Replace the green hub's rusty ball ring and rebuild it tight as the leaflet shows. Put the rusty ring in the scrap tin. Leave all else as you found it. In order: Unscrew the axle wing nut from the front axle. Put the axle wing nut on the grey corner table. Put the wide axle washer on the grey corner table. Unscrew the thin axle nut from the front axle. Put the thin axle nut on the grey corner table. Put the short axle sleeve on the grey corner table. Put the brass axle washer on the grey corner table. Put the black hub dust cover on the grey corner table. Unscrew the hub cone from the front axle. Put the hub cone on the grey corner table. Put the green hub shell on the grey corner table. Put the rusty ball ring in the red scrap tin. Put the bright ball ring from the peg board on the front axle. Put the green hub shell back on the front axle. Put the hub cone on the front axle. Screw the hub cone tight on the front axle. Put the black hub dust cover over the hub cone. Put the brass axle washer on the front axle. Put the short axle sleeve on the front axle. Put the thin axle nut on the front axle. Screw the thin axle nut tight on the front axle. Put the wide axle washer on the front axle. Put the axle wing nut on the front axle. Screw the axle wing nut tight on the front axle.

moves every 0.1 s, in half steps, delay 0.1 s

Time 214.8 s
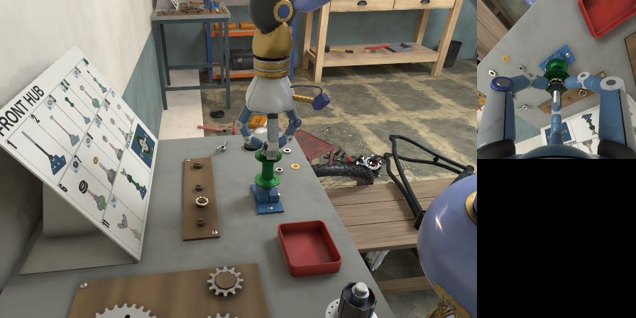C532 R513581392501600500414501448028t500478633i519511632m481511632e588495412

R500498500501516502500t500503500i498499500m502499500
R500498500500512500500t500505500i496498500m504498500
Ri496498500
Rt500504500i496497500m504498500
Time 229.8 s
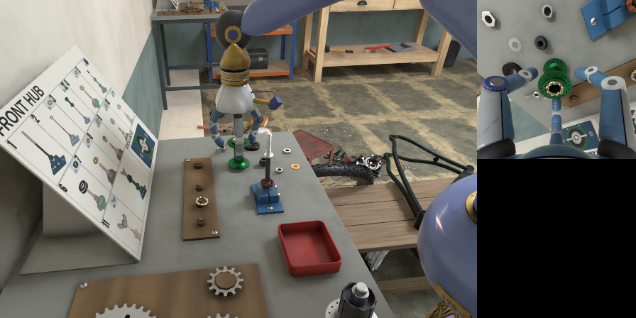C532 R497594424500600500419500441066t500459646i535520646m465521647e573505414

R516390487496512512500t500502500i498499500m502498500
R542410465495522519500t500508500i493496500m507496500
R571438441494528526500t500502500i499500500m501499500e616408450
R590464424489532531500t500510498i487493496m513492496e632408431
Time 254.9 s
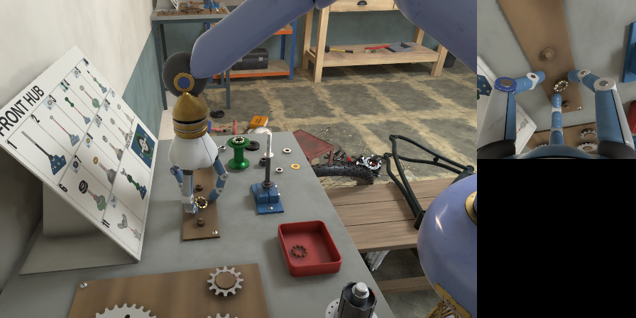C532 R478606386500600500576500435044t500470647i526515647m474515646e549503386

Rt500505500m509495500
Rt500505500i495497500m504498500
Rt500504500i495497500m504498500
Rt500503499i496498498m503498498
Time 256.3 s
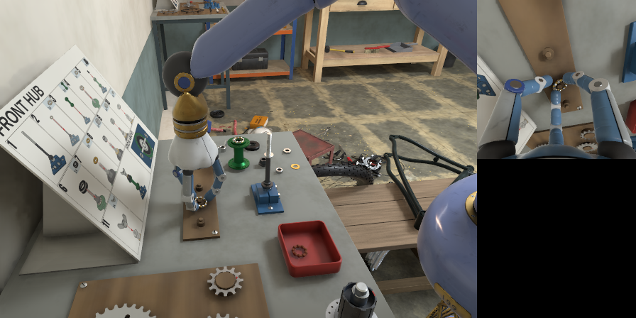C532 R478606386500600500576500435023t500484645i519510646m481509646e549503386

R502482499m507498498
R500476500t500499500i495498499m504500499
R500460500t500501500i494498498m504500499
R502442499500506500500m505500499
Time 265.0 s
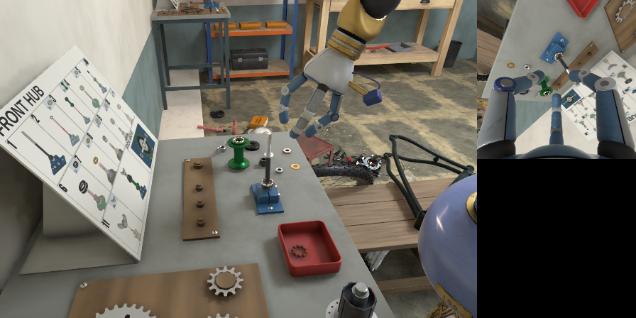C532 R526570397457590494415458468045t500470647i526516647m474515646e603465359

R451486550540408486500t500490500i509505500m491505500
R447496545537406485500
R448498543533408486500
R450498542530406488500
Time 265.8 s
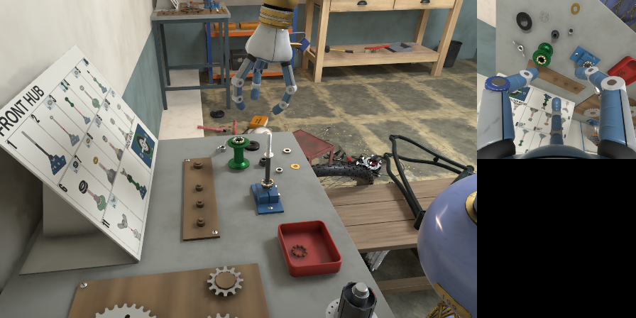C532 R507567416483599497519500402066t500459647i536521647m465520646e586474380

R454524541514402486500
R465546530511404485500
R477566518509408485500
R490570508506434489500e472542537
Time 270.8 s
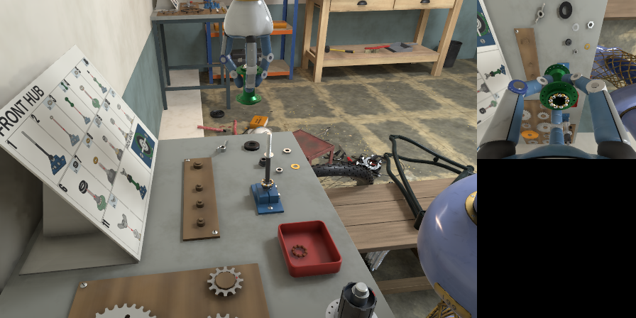C532 R505554410499600501591501459018t500485647i516509646m484509646e581480390

R544506406
R532524431
R518532460e511494489
R507528484
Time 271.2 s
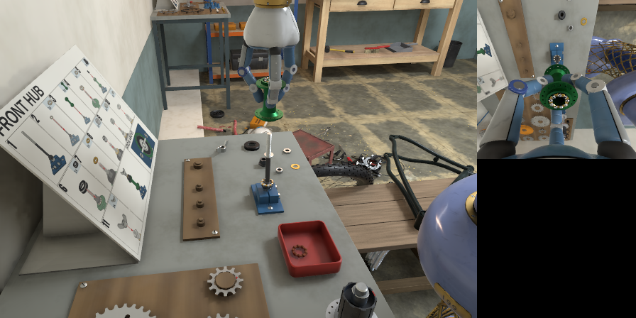C532 R513556393500600501591500459018t500485647i515509646m484509646e589472377

R501520497
R500512500
R500506500
hold
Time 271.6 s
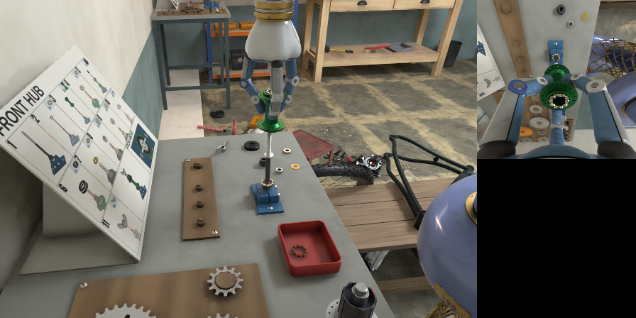C532 R513560392500600500591500459018t500485647i516509646m484509646e589472378

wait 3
R497502499
R497506499
R497508499
R500508500
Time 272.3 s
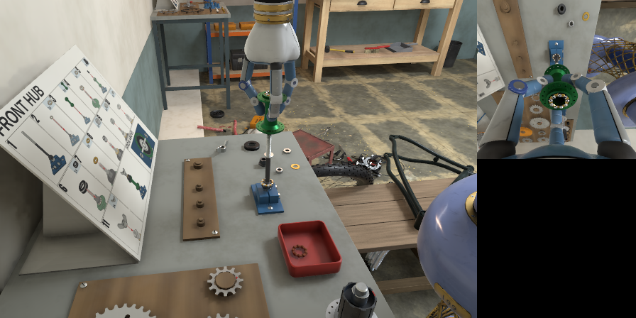C532 R513561392500600500591500459018t500485647i516509646m484509646e589472379

R500508500
R500510500
R500514500
R500518500
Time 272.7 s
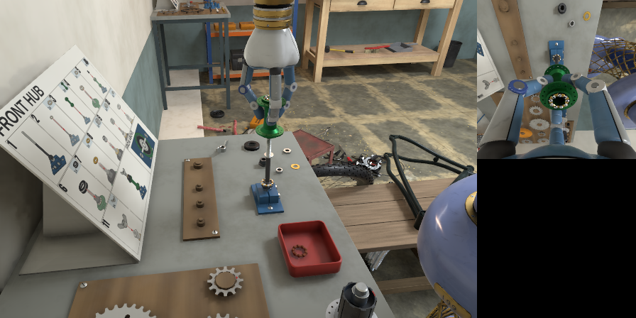C532 R513563392500600500591500459018t500485647i516509646m484509646e588473379

R500514500
hold
hold
hold
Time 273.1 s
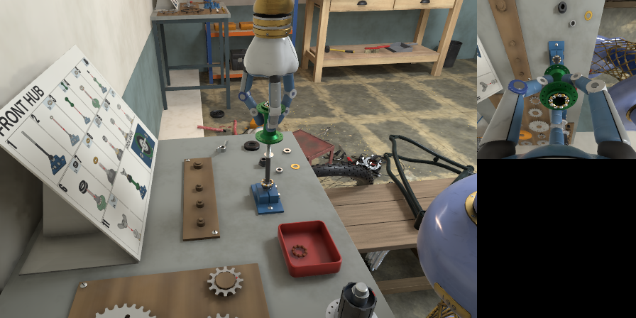C532 R513566392500600500591500459018t500485647i516509646m484509646e587473380

R500520500
R500542500
R500554500
R500558500
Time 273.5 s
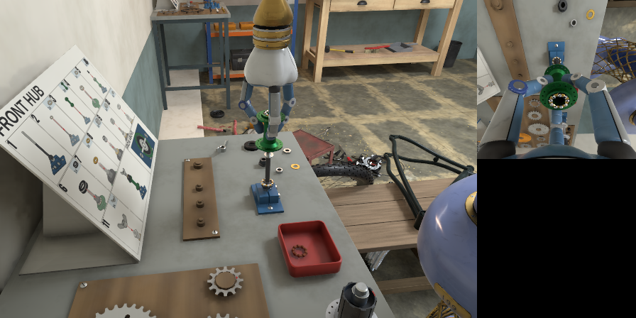C532 R513572392500600500591500459018t500485647i516509646m484509646e586474382

R502558499
R502558499
R500554500
R500548500
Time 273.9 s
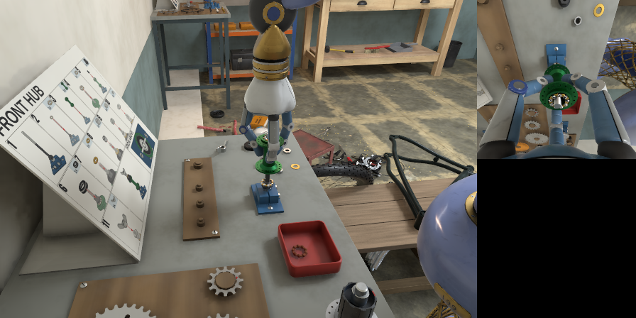C532 R513584392501600500591499459018t500485647i516509646m484509646e582478386

R500534500
R500520500t500508496i489494494m510495495
Rt500503499i496498499m504498499
R502502499t500499500i501500500m499500500
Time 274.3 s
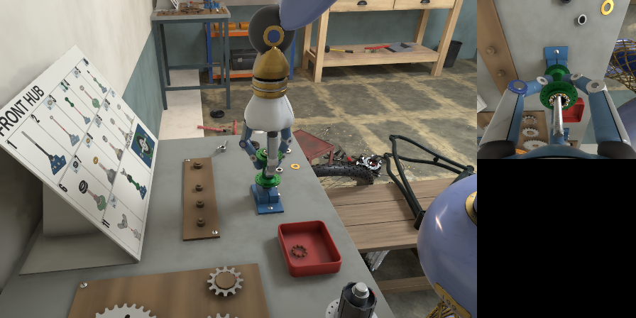C532 R513591392500600500591500459019t500485647i516509646m484509646e578480388

R502500499t500499500i501500500m499501500
Rt500498500i502501500m498501500
Rt500498500m498501500
Rt500493500i505503500m495503500
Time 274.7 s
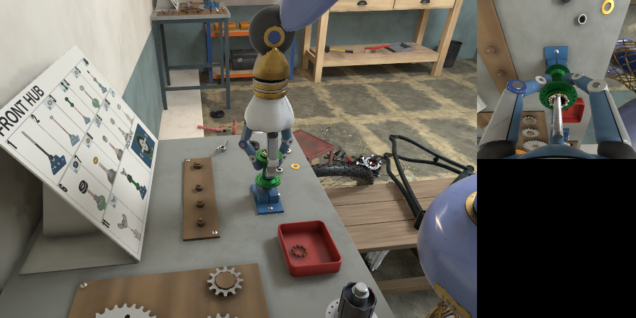C532 R513591392500600500591500459023t500483647i518510647m482510647e578480388

Rt500488500i509505500m491505500
Rt500484500i513507500m487508500
Rt500483500i515509500m485509500
Ri510506500m490506500
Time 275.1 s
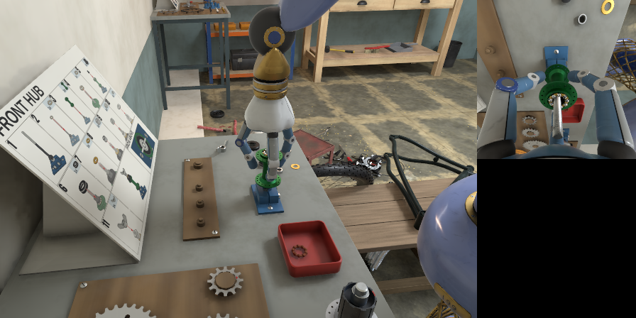C532 R513591392500600500591500459048t500468647i528516647m472516647e578480388

Rm495503500
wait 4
Rt500497500i502501500m498501500
Rt500488502i511506502m489506502
Rt500477503i523513503m477513503
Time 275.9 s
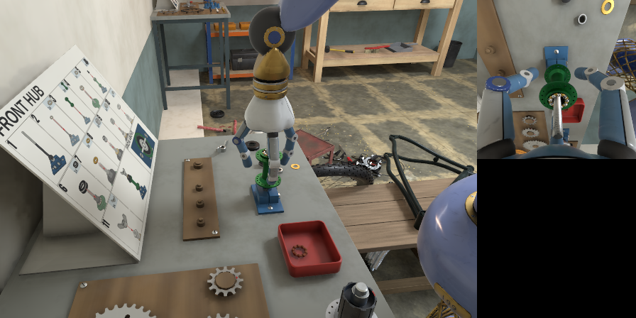C532 R513591392500600500591500459066t500459647i535521647m465521647e578480388

Rt500467500i530517500m470517500
Rt500471497i525515497m474515497
Rt500481497m485509497
Rt500491498i507504498
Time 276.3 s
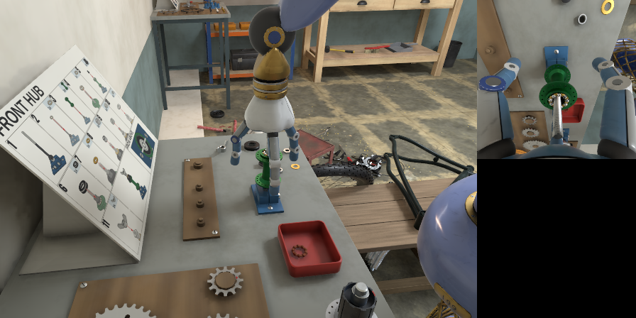C532 R513591392500600500591500459133t500426648i564537649m436537648e578480388

hold
Rt500501500
R500484500t500501500
R500458500
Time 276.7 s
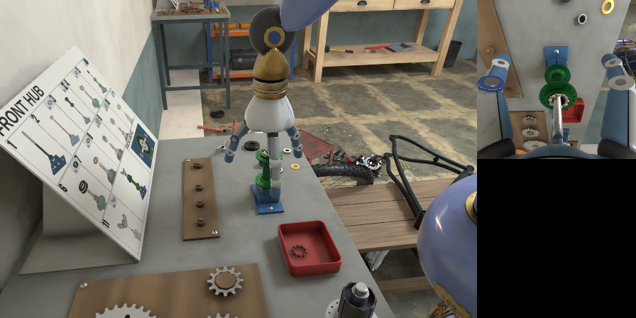C532 R513591392500600500591500459142t500417647i571541647m429541647e578480388

R500434500
R500422500
R498416501
R498414501
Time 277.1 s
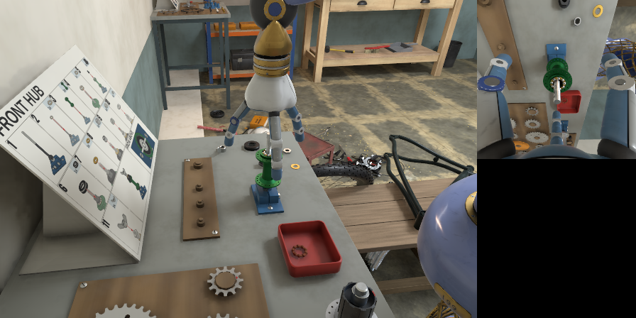C532 R513579391500600500591500459142t500418647i571541647m429541647e583476384

R499424509t500506500i495497500m505497500
R502446521t500512500i490494500m510494500
R502470536498502501500t500512500i490494500m510494500
R502490547t500509499i491495499m509495499
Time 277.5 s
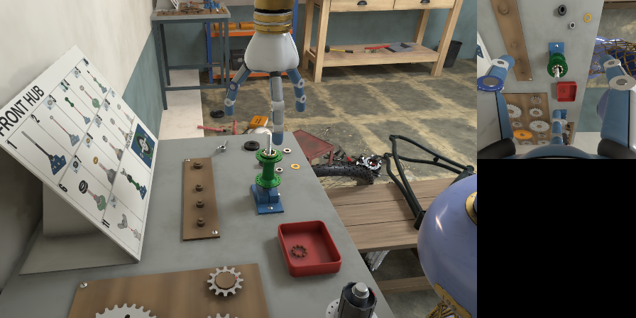C532 R513564393500600500591500459136t500424647i566538647m434538647e588473379

R502502553499502498500t500506500i491495500m509495500
R502506553t500505500i490494500m509494500
R500508554502502499500t500505500i490494500m510494500
R502508553t500506500i490494500m510494500
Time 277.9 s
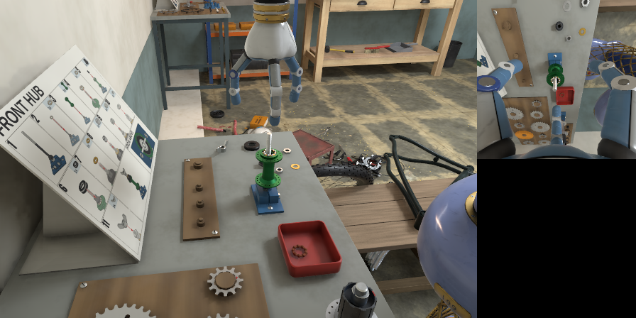C532 R513563404500600500591500458111t500435647i554531647m446531647e588475384

R502510553501502502500t500507500i490494500m510494500
R503514550500502500500t500508500i490494499m510494499e498516533
R502520547500502500500t500509500i490494496m510494496
R500528543t500509500i490494491m510494491
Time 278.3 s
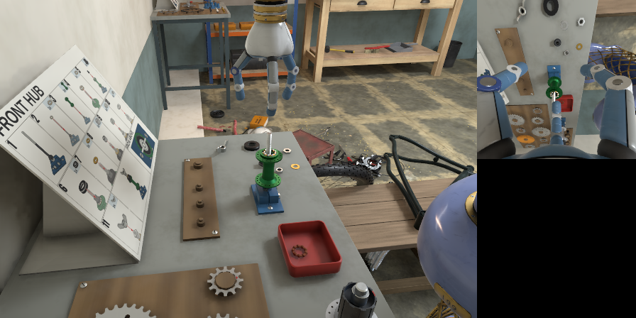C532 R513565414500600500590500457087t500443647i542524647m458524647e587478390

R502536536502502499500t500509500i489494487m511494487e497524536
R501544530502502499500t500510497i490494490m510494490e499526539
R500548522501502502500t500511492i490495494m510495494
R499550513501502502500t500512488i492496498m508496498
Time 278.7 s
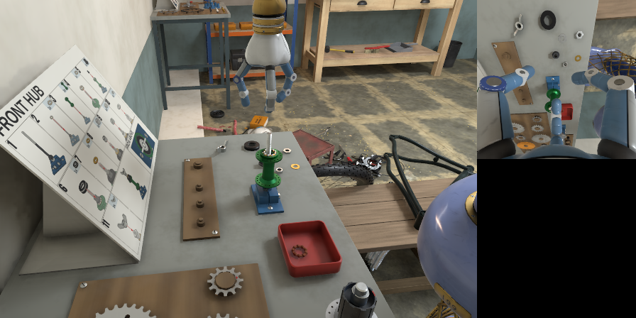C532 R514572422501600500590499455058t500455646i528516634m472516634e586483398

R500552506t500512489i496498499m504498499
R501552502500502500500t500510494i497498500m503498500
R502552499t500508497
R502552499t500506499
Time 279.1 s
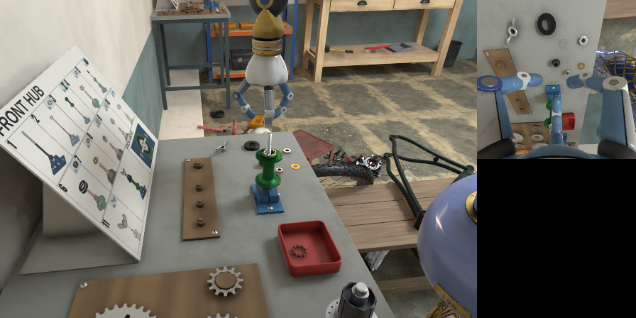C532 R513583424500600500589500454037t500470633i521513632m479513632e584487402

R500554500t500496502i497498498m503498498
R500552500t500503498i487493492m513493492
R500550500t500503499i501500500m499500500
R502546499
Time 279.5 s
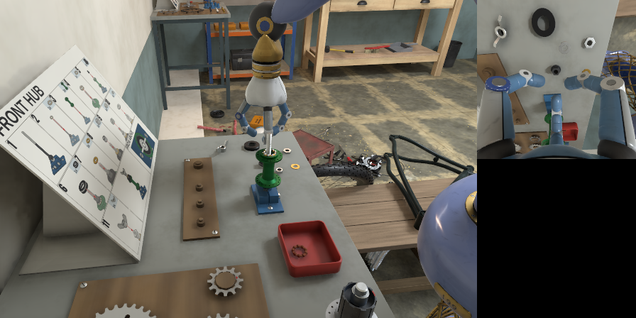C532 R513594424500600499589500454029t500472634i517510630m483510630e581491405

R500538500i507504504m493504504
R500524500t500500501
R500510500
hold
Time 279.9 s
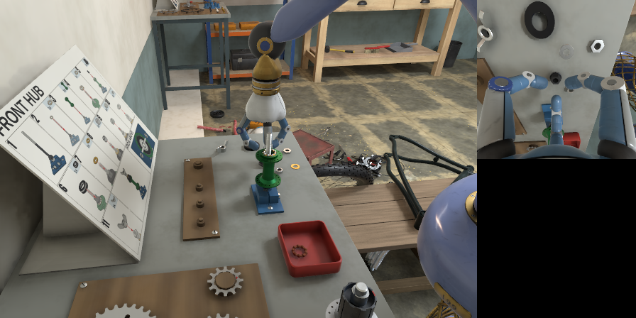C532 R513602424500600499589500454030t500477632i520511632m480511632e578494407

hold
R499518498
R498534496500498500500
R497534499
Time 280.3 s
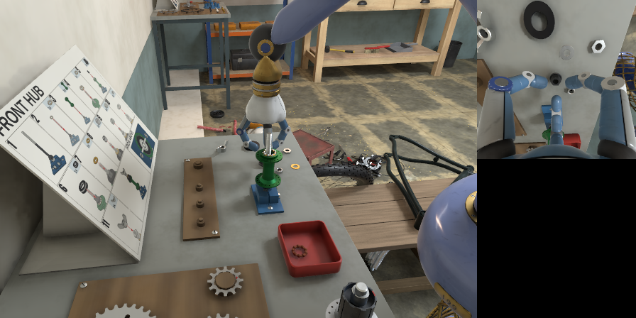C532 R514604424500600500589500454031t500476633i520512632m480512632e578494407

R500522500
hold
R500502500
hold
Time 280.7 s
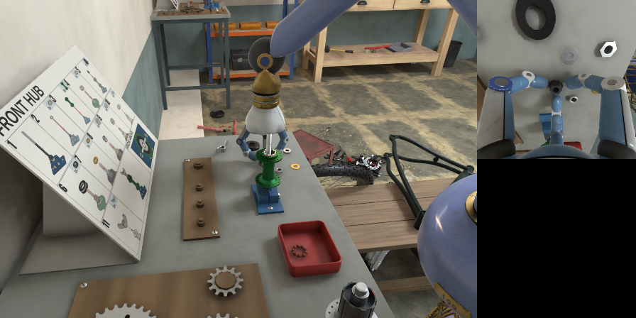C532 R513609424500600499589500455031t500476633i520512632m480512632e576497409

R500500500t500506500i496498500m504498500
hold
Rt500506500i496498500m504498500
Rt500504500i496497500m504497500
Rt500503500i496497500m504497500
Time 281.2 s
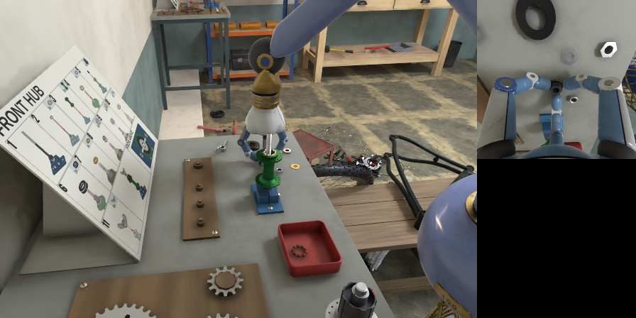C532 R513609424500600500589500455022t500482633i517510632m483510632e576497409

Rt500503500i496497500m504497500
Rt500504500i496498500m504498500
Rt500499500i496498500m500501500
Rt500501498i498499498m502499498
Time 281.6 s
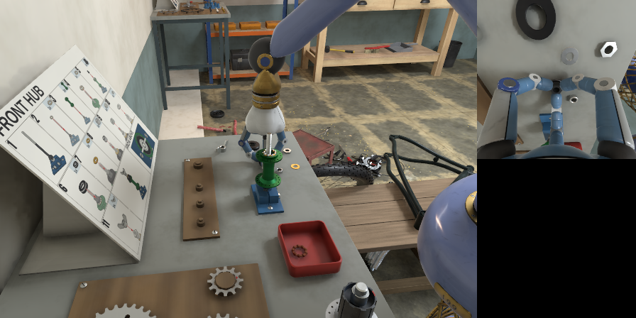C532 R513609424500600500589500455014t500485633i513507633m487508633e576497409

Rt500504497i495497496m506496496
Rt500506496i494497495m508495495
Rm507496496
hold
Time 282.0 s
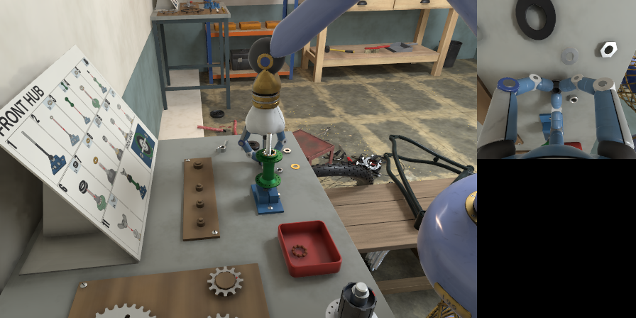C532 R513609424500600500589500455012t500486632i512507632m487507632e576497409

Rt500504498i495497497
hold
hold
R500490500
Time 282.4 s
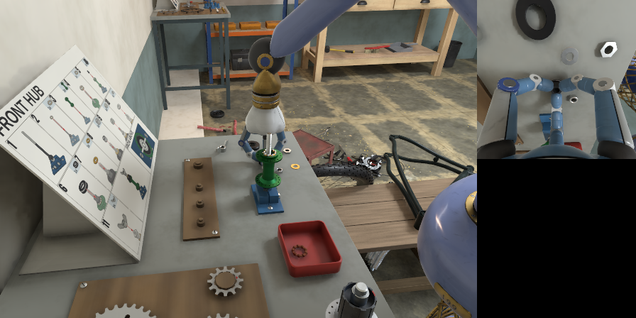C532 R513609424500600500589500455012t500486632i512506632m487507632e576497409

R500480500
R500472500
R500464500
R500442500500498500500
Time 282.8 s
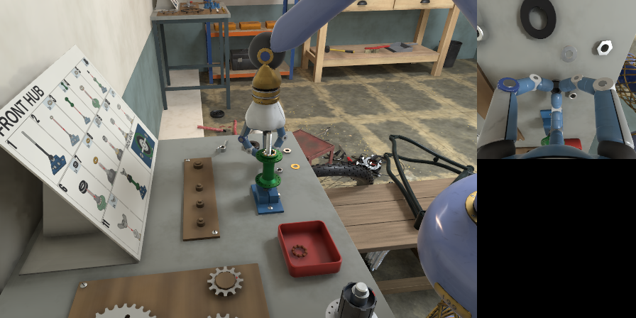C532 R513606424500600500589500455012t500486632i512506632m488507632e577495408

R500420500
R500400500
R499384498t500505497i493497496m507495495
R498380490499498498500i492496495m508495495e533468476
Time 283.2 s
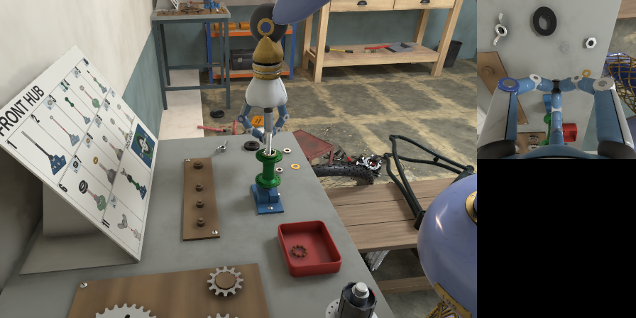C532 R513590424499600500590501455012t500486632i512506632m488507632e582489403

R499384477499496498500t500506496m508494494e532472478
R500406446e524468464
R497430413
R496456389499498498500
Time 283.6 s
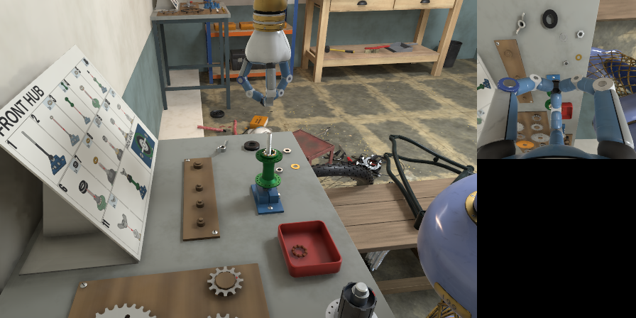C532 R513567419499600500590501457012t500486632i512506632m487507632e588481396

R499480386
R500508405498498501500
R499526429498498501500
R499532461
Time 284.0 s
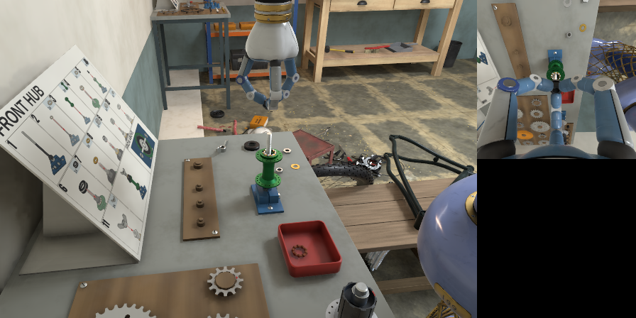C532 R513562397500600501591501458012t500486632i512506632m487507632e590475385

R500528485
R501518497t500505497i494497496m507496495
R500510500t500503498i495497497m506497496
hold
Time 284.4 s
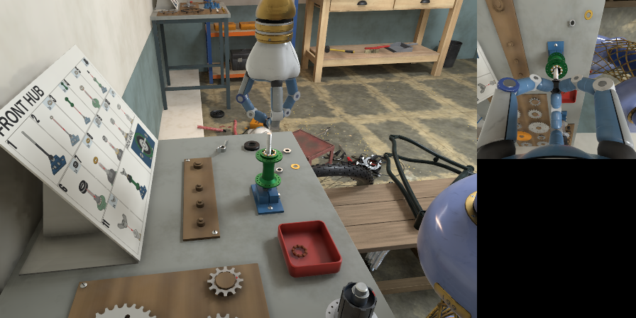C532 R513568392500600500591500459012t500486632i512506632m487507632e588475385

R500502500m506496496
Rt500504498
hold
hold
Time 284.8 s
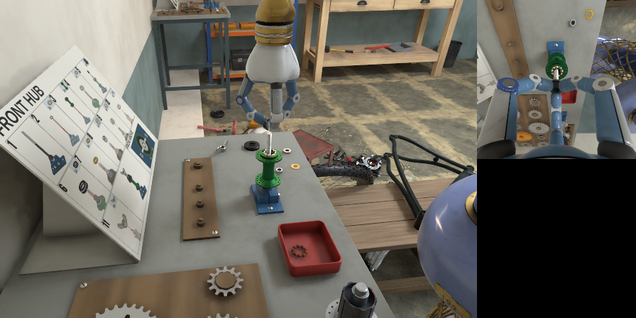C532 R513569392500600500591500459012t500485632i512506632m487507632e588475385

R500504500
R499506498
R499508498
R499508498
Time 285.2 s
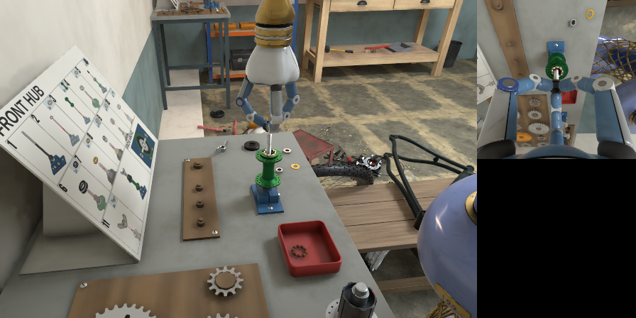C532 R513570392500600500591500459012t500485632i512506632m487507632e588475385

R500508500
R500506500
R500504500
hold
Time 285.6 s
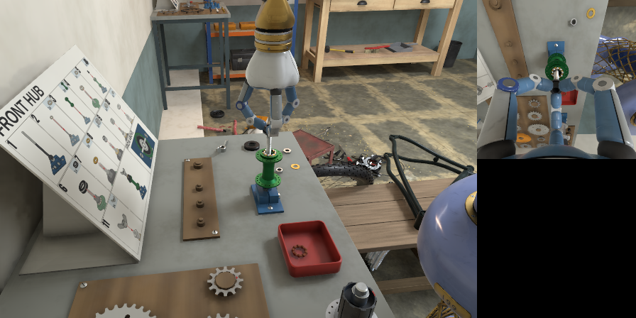C532 R513571391500600500591500459012t500485632i512506632m487507632e587476386

hold
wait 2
R500524500
R500548500
R500548500
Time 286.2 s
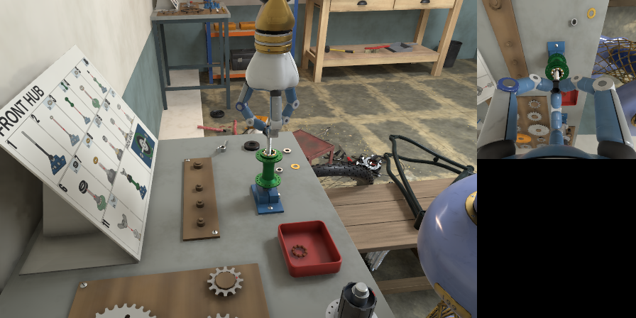C532 R513573391500600500591500459012t500485632i512506632m487507632e587476386

R502530499500508500500t500505497i494497496m506496496
R502514499500546500500t500504498i495497497
R503506501500588500500
R500500500500614500500i495497496
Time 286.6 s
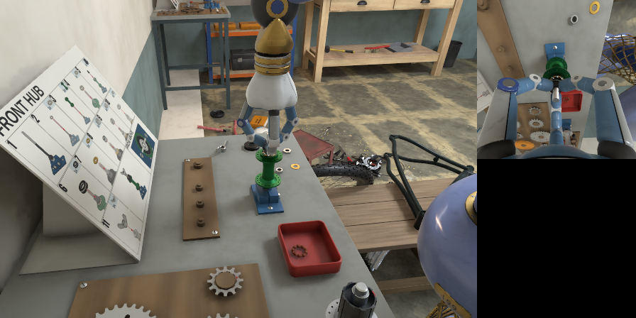C532 R513580391500600500585500448012t500485632i512506632m487507632e584478388

R501500502502618499500t500505498i494497496m507495496
R501500502502616499500t500506497i493496495m507495495e493492477
R503500501501616502500m508494495
R503500501501618502500i493496495m508494494
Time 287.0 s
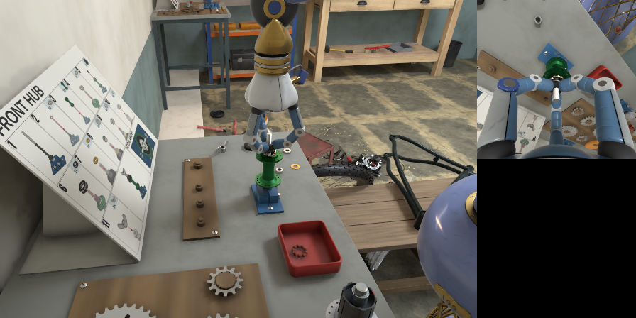C532 R513581391500600500520500402012t500486632i512506632m487507632e582476382

R503500501500618500500
R501500502500618500500
R501500502500618500500
R501500502500616500500
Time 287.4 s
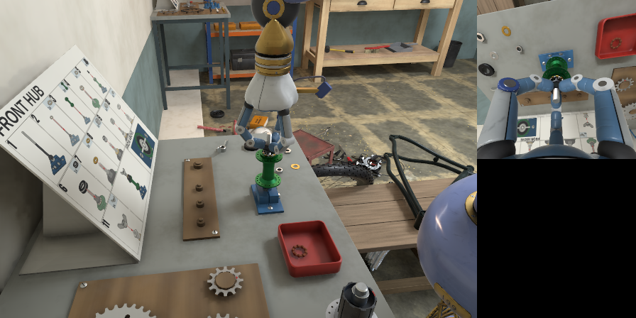C532 R513581391500600500439500420012t500486632i512506632m487507632e581474377

R501500502500616500500
R501500502500618500500
R501500502501618502500
R501500502501616502500e498498490
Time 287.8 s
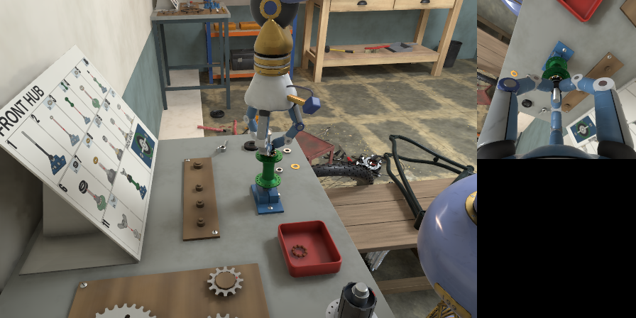C532 R513581391500600500400500493012t500486632i512506632m488507632e579474372

R501500502498616501500
R501500502498618501500
R501498502500618500500
R501498502500616500500
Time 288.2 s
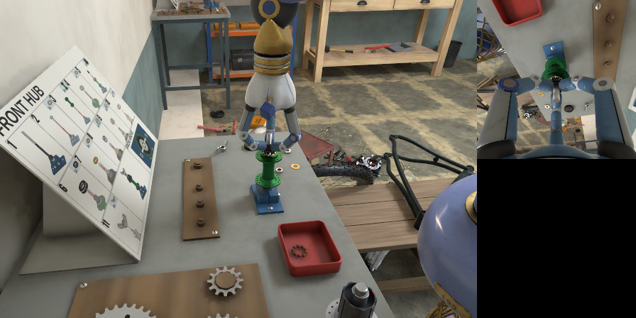C532 R513581391500600500428500570012t500486632i512506632m488507632e578474370

R499500503501618502500
R499500503501618502500
R501498502500618500500
R499498503500618500500
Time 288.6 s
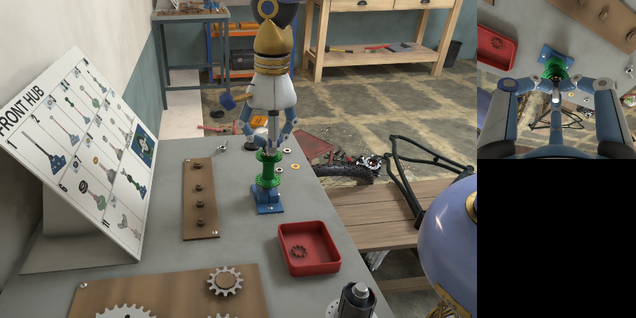C532 R513581391500600500504500600012t500485633i512506631m488506632e576473366

R499498503500616500500
R499498503501616502500e496500491
R499500503500608500500t500505497i495497497m506496496
R499500503500568500500t500502499i498499499m503499499
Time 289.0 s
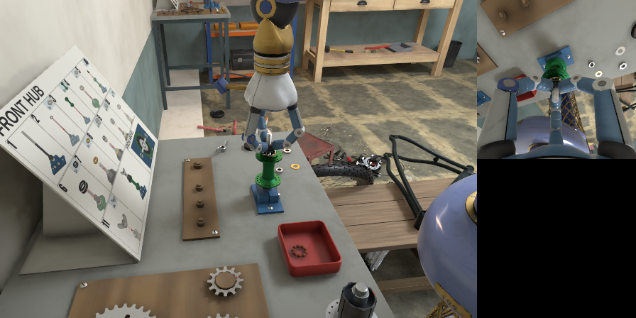C532 R513581392500600500578500563012t500485633i511506631m487506632e575473363

R499500503500514500500t500499500i501500500m501500500
R501500502500452500500t500498500i501500500m499500500
R501500502502404499500t500498500i502501500
R500500500502382499500t500498499i503501499m499501499
